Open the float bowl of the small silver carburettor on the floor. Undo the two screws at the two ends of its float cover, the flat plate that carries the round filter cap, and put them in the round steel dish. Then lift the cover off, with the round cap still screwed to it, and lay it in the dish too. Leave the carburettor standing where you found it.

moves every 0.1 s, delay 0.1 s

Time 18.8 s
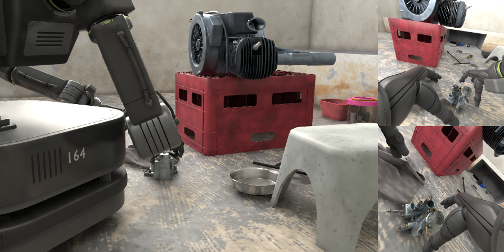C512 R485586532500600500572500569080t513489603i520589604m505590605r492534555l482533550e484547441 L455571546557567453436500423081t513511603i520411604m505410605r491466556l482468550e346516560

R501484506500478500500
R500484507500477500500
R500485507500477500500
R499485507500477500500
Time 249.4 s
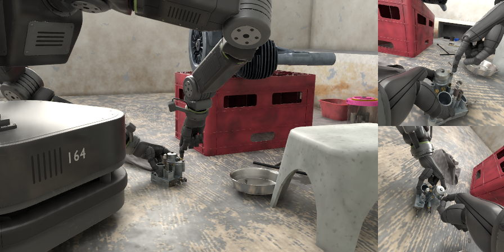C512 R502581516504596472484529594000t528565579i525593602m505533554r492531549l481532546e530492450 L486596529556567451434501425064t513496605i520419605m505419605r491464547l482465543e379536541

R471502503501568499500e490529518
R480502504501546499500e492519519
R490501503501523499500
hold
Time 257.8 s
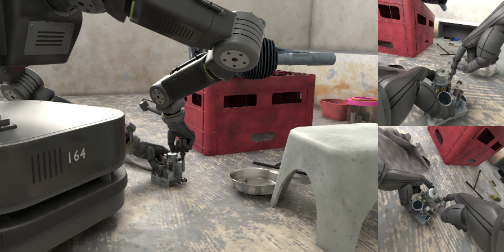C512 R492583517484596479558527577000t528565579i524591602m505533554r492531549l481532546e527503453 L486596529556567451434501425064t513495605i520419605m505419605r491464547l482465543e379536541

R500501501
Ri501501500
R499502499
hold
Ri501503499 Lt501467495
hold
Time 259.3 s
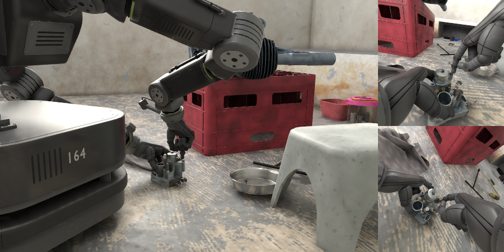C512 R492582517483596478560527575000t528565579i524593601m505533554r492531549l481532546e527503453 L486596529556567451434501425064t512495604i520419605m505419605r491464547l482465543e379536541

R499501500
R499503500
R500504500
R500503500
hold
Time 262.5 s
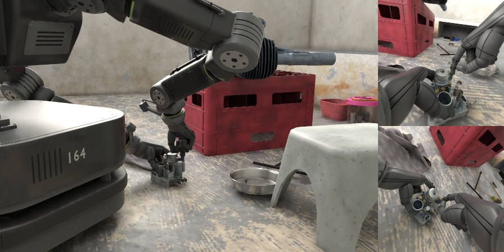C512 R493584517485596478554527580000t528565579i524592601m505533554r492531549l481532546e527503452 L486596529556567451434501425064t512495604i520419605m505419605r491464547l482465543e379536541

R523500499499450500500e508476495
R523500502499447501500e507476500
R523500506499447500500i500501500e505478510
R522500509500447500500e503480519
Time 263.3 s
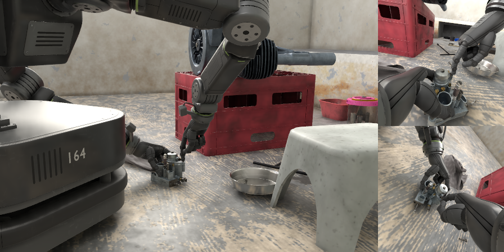C512 R507584520515596477448527581000t528565579i524591602m505533554r492531549l481532546e530489456 L486596529556567451434501425064t512495605i520419605m505419605r491464547l482465543e379536541

R508501523500447500500
R505501524500447500500i499503500
R501501524500447499500i498504499e485510540
R497501524500446499500
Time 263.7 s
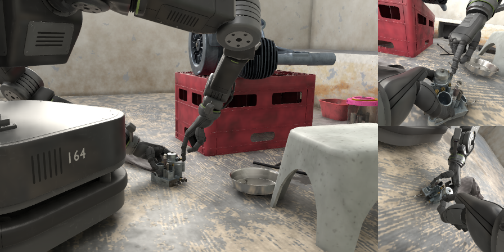C512 R511584527525596490410527535000t528565579i526591603m505533554r492531549l481532546e528493466 L486596529556567451434501425064t512495604i520419605m505419605r491464547l482465543e379536541

R493501523500446499500
R490501522500446499500i498505498
R486501520500447499500
R483501518500447498500i498505498e477503536
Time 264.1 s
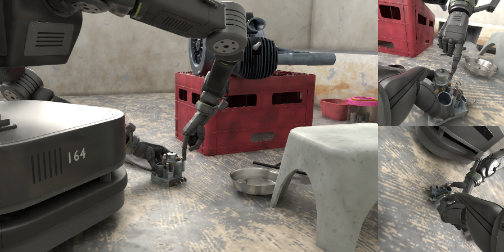C512 R510584536526596507407527475000t528565579i525591603m505533554r492531549l481532546e522496479 L486596529556567451434501425064t512496604i520419605m505419605r491464547l482465543e379537541

R480501516500447498500e478497533
R480501513501449499500i497505498e480492532
R485501508501464499500e486493523 L501499499500501500500
R491501504
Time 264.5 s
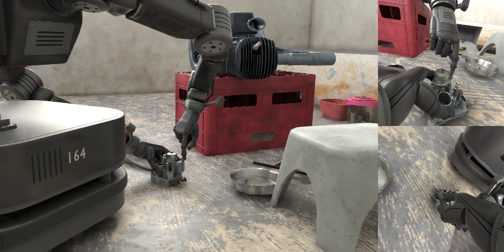C512 R504584542517596521439527426000t528565579i525591603m505533554r492531549l481532546e515496490 L486596529557567451434501425064t512496604i519419605m505419605r491464547l482465543e379537541

R496501501500494499500i497506497
hold
hold
R500499499501503500500i498504498
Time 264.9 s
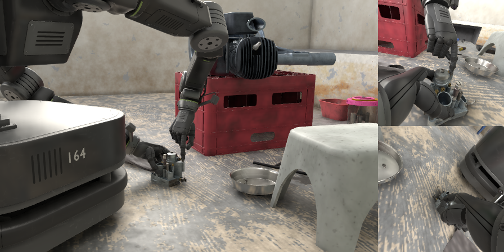C512 R502584543514596523453527416000t528565579i524593602m505533554r492531549l481532546e512494494 L486596529556567451434501425064t512495604i519419605m505419605r491464547l482465543e379536541

R502497498501507500500
R503494498501511500500
R505492497501516500500i499503499
R512492493501531500500i501500500 L500499500
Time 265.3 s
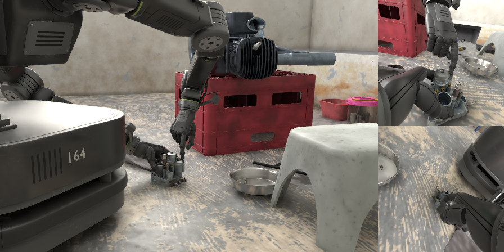C512 R502583542516596523448528419000t528565579i522595600m505533554r492531549l481532546e513494492 L486596529556567451434501425064t512495604i520419605m505419605r491464547l482465543e379536541

R518494487500548500500i502497502e519496474
R520496481500561500500i502496502e524496465
R518498477500565500500e525494460
R513499474501566501500e525492455
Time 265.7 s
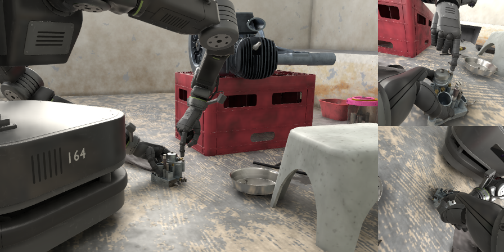C512 R508581539525596514417528452000t528565579i524594601m505533554r492531549l481532546e519493485 L486596529556567451433501425064t512495604i520419605m505419605r491464547l482465543e379536541

R508499472501567501500e523489453 Lt504467495
R502499471501567501500e520486454
R497499471500567500500
R491499472500566501500e512489461
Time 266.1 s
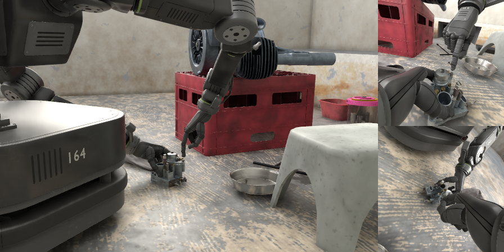C512 R511581529528596493408529526000t528565579i524592602m505533554r492531549l481532546e527489470 L486596529556567451433501425064t512495604i520419605m505419605r491464547l482465543e379536542

R485499474500566501500e509499456
R479499477501567501500e505513455
R475499482501567501500e501521461
R474499488501568500500e497525475
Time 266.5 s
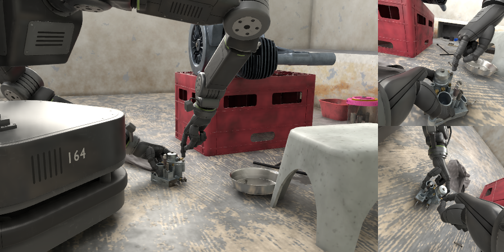C512 R507581519514596475452529583000t528565579i524592602m505533554r492531549l481532546e531488455 L486596529556567451433501425064t513495605i520419605m505419605r491464547l482465543e379536541

R473499494501568499500e495526490
R472500499501568499500e492528505
R473502504502564499500e491526518
R480502505502545499500e493518518
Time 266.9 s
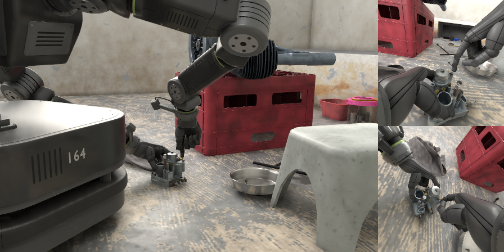C512 R497581516493596472525529592000t528565579i524592602m505533554r492531549l481532546e530496450 L486596529556567451433501425064t513495605i520419605m505419605r491464547l482465543e379536542

R489501503501524499500
hold
hold
hold
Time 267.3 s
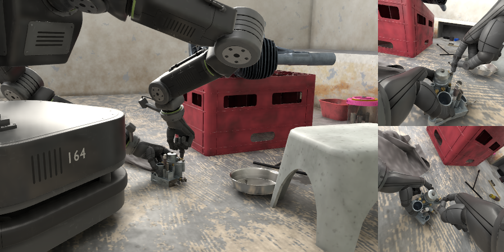C512 R491581517483596479560527576000t528565579i524592602m505533554r492531549l481532546e528501454 L486596529556567451433501425064t513495605i520419605m505419605r491464547l482465543e379536541

R500502500
R500504500
R500505500
R500504500
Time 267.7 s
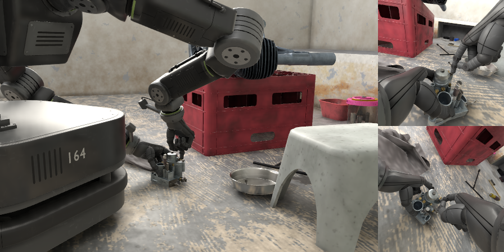C512 R491583517483596478560527575000t528565579i524592602m505533554r492531549l481532546e528501454 L486596529556567451433501425064t513495605i520419605m505419605r491464547l482465543e379536541

R500503500
hold
R501501501
hold
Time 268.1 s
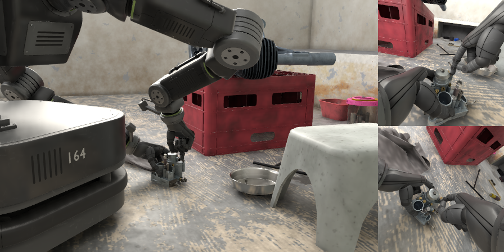C512 R492583517484596479560527576000t528565579i524592602m505533554r492531549l481532546e527502455 L486596529556567451433501425064t513495605i520419605m505419605r491464547l482465543e379536541

hold
R500501501
hold
R500501501i501502499
Lt501467495
R500502500
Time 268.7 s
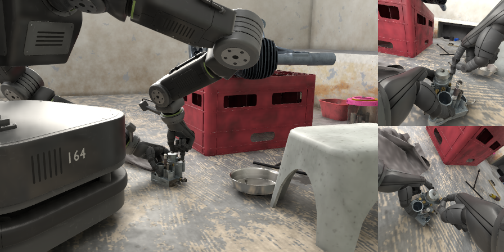C512 R492583517484596479560527576000t528565579i524591603m505533554r492531549l481532546e527502455 L486596529556567451433501425064t513495605i520419605m505419605r491464547l482465543e379536541

Ri500503499
R499501499
hold
Ri501504499
hold
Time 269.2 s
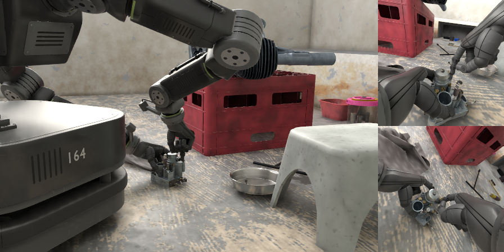C512 R492584517484596479560527576000t528565579i524592602m505533554r492531549l481532546e527502455 L486596529556567451434501425064t513495605i520419605m505419605r491464547l482465543e379536541

hold
R504501498499491500500i501504498
R508501497499481500500i501503498
R514501496499467500500
R519500497499457500500i500503498e508478490
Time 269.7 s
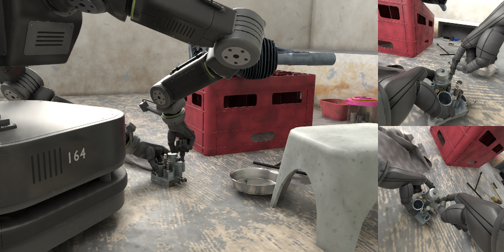C512 R493584517486596477553527580000t528565579i524592602m505533554r492531549l481532546e528501454 L486596529556567451434501425064t513495605i520419605m505419605r491464547l482465543e379536541

R522500499499450501500
R523500502499447501500i500502499
R523500505499447500500i500504499
R522500509500447500500
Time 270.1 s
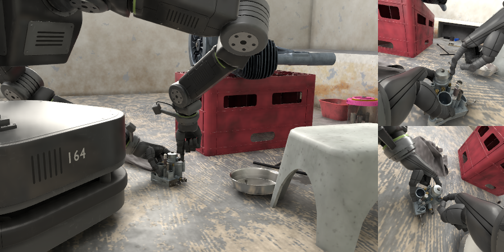C512 R500584516499596472504528596000t528565579i524592601m505533554r492531549l481532546e530494451 L486596529556567451434501425064t513495605i520419605m505419605r491464547l482465543e379536541

R521500513500447500500
R519500516500447500500i500502500
R516500520500447499500
R512500522500447499500
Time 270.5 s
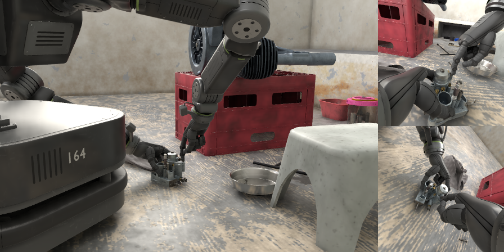C512 R507584520515596477447527580000t528565579i525592602m505533554r492531549l481532546e531488457 L486596529556567451434501425064t513495605i520419605m505419605r491464547l482465543e379536541

R508501523500446499500e489513534
R505501524500447500500i498504498e487513537 Lt500467495
R501501524500447499500e485512539
R497501525500447499500i497504498e482511541
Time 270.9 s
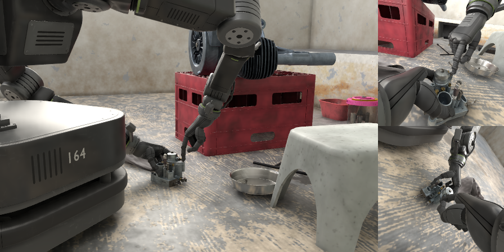C512 R511583527525596490410527534000t528565579i526592602m505533554r492531549l481532546e528491467 L486596529556567451434501425064t513495605i519419605m505419605r491464547l482465543e379536541

R493501524500447499500e479509542
R490501523500447499500i496504499
R486501521500447499500
R483501519501447499500i495504499
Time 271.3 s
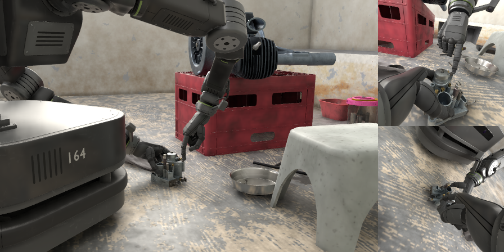C512 R510584535526596507407527475000t528565579i526592602m505533554r492531549l481532546e521495480 L486596529556567451434501425064t512495604i519419605m505419605r491464547l482465543e379536541

R480501516501447499500e479502530
R479501513501450499500i495504498e481499527
R484501509501464499500i494504498
hold
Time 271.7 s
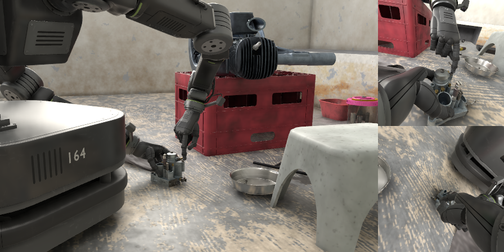C512 R504583541517596521439527425000t528565579i526592602m505533554r492531549l481532546e515496490 L486596529556567451434501425064t512495604i519419605m505419605r491464547l482465543e379536541

Ri493504499
hold
Ri493503499
hold
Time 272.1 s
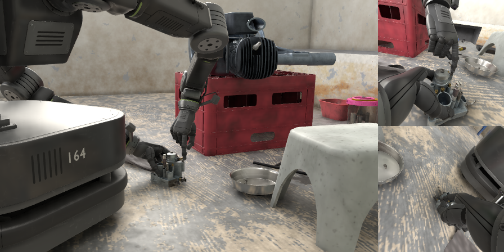C512 R502583543514596523453527416000t528565579i525593602m505533554r492531549l481532546e513495493 L486596529556567451434501425064t511495604i519419605m505419605r491464547l482465543e379536541

R499499499501504500500i493503498 Lt503467495
R501498499501507500500i492502499
R503494498501511500500
R505491497501517501500
R511491493501532500500i497501500
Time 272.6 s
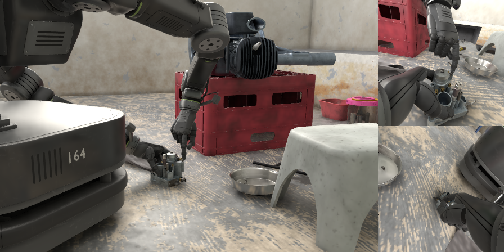C512 R503583542515596523449527419000t528565579i522593601m505533554r492531549l481532546e514495492 L486596529556567451434501425064t512495604i519419605m505419605r491464547l482465543e379536541

R516494489501549500500i504498501e519498474
R518497483501561500500i505497501e523496466
R517498478500566501500i505498501e525494458
R513498474500567501500e524492456
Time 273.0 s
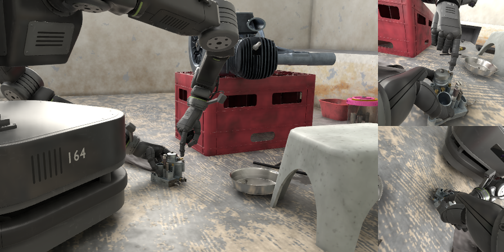C512 R508581539525596514417528452000t528565579i521593602m505533554r492531549l481532546e519494484 L486596529556567451433501425064t512495604i520419605m505419605r491464547l482465543e379536542

R508499472500567501500e522491453
R502499471501566500500e520486452
R497500470501566500500e516486457
R490499471501566500500e513485459
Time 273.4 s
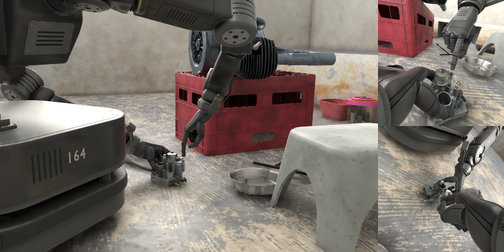C512 R511581529528596492408529525000t528565579i524593602m505533554r492531549l481532546e527490469 L486596529556567451433501425064t512495604i520419605m505419605r491464547l482465543e379536542

R484499474500567501500e508498460
R479499478501566502500e504510462
R477499482501565501500 Lt504467495i499512501
R475499487501565500500
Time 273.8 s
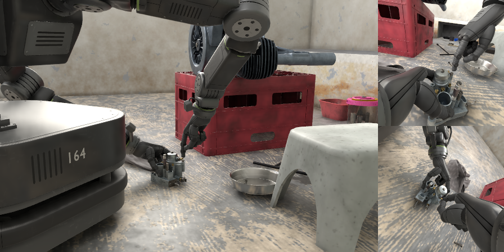C512 R507581519515596475452529583000t528565579i524593602m505533554r492531549l481532546e531488455 L486596529556567451433501425064t512495604i520419605m505419605r491464547l482465543e379536542

R473499492501566500500
R472500499502568500500
R472502504502565499500e491527518
R479502505501548499500e492519521
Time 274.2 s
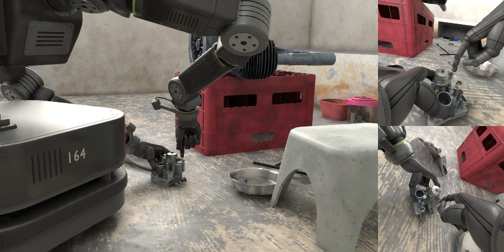C512 R497581515493596472523529593000t528565579i524593602m505533554r492531549l481532546e530496449 L486596529556567451433501425064t512495604i519420605m505419605r491464547l482465543e379536541

R488501503501526499500
hold
R499500500500502500500
hold
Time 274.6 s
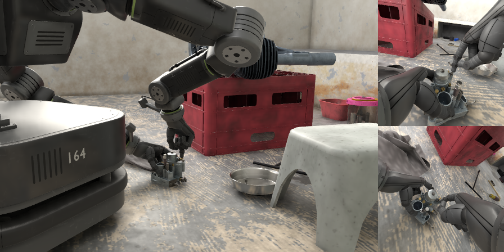C512 R491581517483596479560527576000t528565579i524593602m505533554r492531549l481532546e528501454 L486596529556567451433501425064t512495604i519420605m505419605r491464547l482465543e379536541

hold
R509497498499480500500
R517494496499461500500
R525493496500446500500
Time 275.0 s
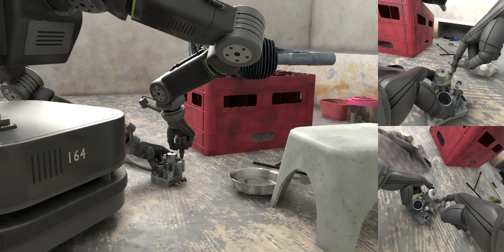C512 R493581516485596476551528581000t528565579i524593602m505533554r492531549l481532546e528500454 L486596529556567451433501425064t512495604i519420605m505419605r491464547l482465543e379536541

R526493499500442500500e509471488
R527494503501440500500e507471499
R526494508501440500500
R525494513501440500500
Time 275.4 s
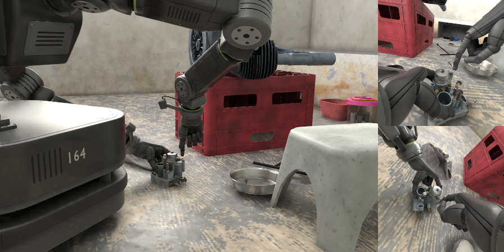C512 R502580516504596472488528595000t528565579i524593602m505533554r492531549l481532546e531491450 L486596529556567451433501425064t512495604i519420605m505419605r491464547l482465543e379536541

R523494518500441500500
R519494522500441500500
R515494524500440500500
R509494526500440501500
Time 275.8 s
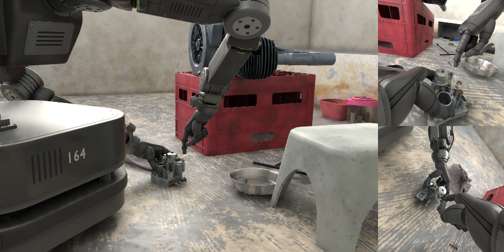C512 R510578522521596480430529566000t528565579i524593602m505533554r492531549l481532546e531486457 L486596529556567451433501425064t512495604i519420605m505419605r491464547l482465543e379536541

R505494526500443501500
R501496519501459501500
R500497510501478500500
hold
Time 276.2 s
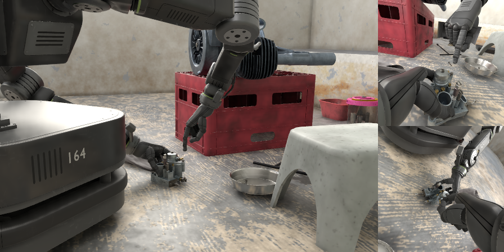C512 R512577530527596496405527515000t528565579i524593602m505533554r492531549l481532546e528490468 L486596529556567451433501425064t512495604i519420605m505419605r491464547l482465543e379536541

hold
hold
R498505503500494499500
R497510505500489500500e494505515
R496513506500486500500
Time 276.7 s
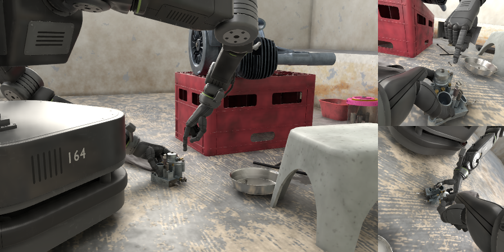C512 R512577531527596497405528511000t528565579i524593602m505533554r492531549l481532546e527491469 L486596529556567451433501425064t512495604i519420605m505419605r491464547l482465543e379536541

R497512505500487500500
R498508504
R499504502
hold
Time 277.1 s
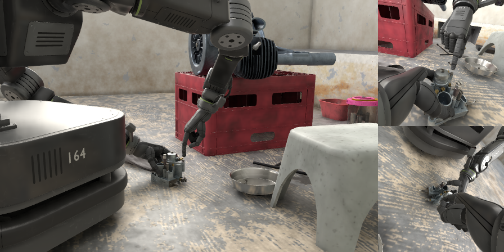C512 R511581533527596501404527497000t528565579i524593602m505533554r492531549l481532546e525493474 L486596529556567451433501425064t512495604i519420605m505419605r491464547l482465543e379536542

hold
R500501500
R500503500
R500504500
R500504500
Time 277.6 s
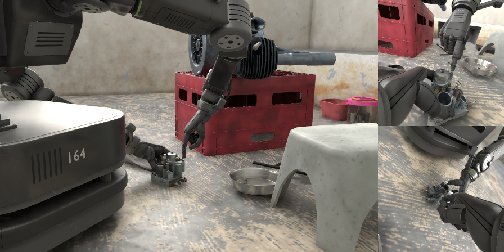C512 R511582533527596501404527496000t528565579i524593602m505533554r492531549l481532546e524494475 L486596529556567451433501425064t512495604i519420605m505419605r491464547l482465543e379536542

R500503500
Ri500501499
hold
Ri500500499 Lt502467495
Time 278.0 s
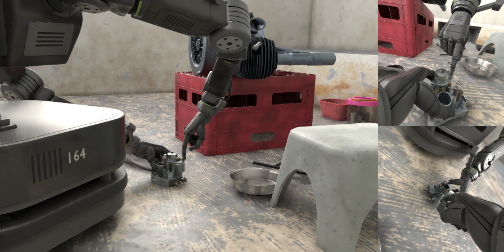C512 R511583533527596501404527496000t528565579i524592602m505533554r492531549l481532546e524494475 L486596529556567451433501425064t513495604i519420605m505419605r491464547l482465543e379536542

hold
hold
Ri500499501
R499501499
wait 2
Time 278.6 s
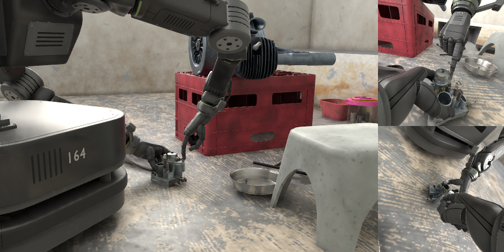C512 R511583533527596501404527496000t528565579i524592602m505533554r492531549l481532546e524494475 L486596529556567451433501425064t512495604i519420605m505419605r491464547l482465543e379536542

Ri499501500
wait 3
R499501499
Ri500502499
hold
hold
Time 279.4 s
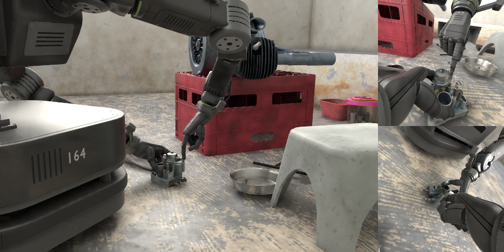C512 R511583533527596501404527496000t528565579i524591602m505533554r492531549l481532546e524494475 L486596529556567451434501425064t512495604i519420605m505419605r491464547l482465543e379536542

hold
R499501500
Ri501503499
hold
hold
R499501499
R499501499500499499500
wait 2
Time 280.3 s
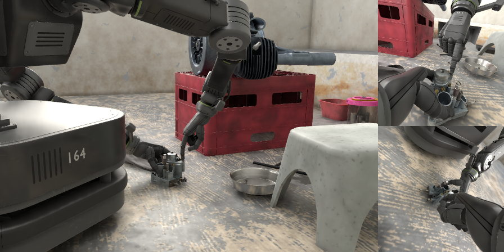C512 R510584533527596501404527496000t528565579i525593602m505533554r492531549l481532546e524494475 L486596529556567451434501425064t512495604i519420605m505419605r491464547l482465543e379536542

R500500499500500499500i500501500
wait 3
R500501500i500501499
hold
hold
Ri500499500
hold
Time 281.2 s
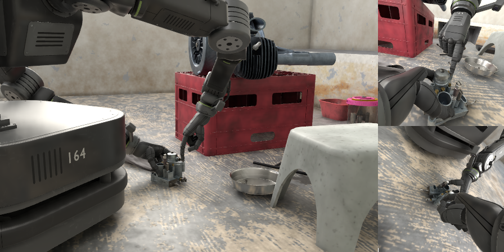C512 R510584533527596501404527495000t528565579i524593601m505533554r492531549l481532546e524495475 L486596529556567451434501425064t512495604i519420605m505419605r491464547l482465543e379536542

hold
R500497499i500499501
R500494500
R502494500
R503496501
hold
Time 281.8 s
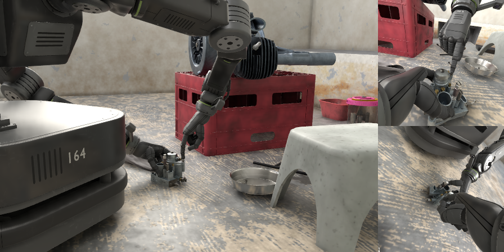C512 R510583533528596501404528495000t528565579i524592602m505533554r492531549l481532546e524494475 L486596529556567451434501425064t512495604i519420605m505419605r491464547l482465543e379536542

R502499500
hold
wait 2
R500500501
hold
